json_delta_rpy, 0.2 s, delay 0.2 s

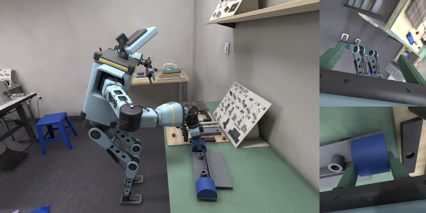R 534 -424 830, 26 -3 -97, 13 99 0, 57. L 276 481 957, 20 -55 -81, 29 -76 58, 110. Base. Camera 333 -1171 1403, 0 91 -40, 100 -3 -7

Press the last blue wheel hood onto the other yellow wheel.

{"right": {"position": {"x": -0.4, "y": 0.0, "z": 0.4}, "grip": 0.43}}
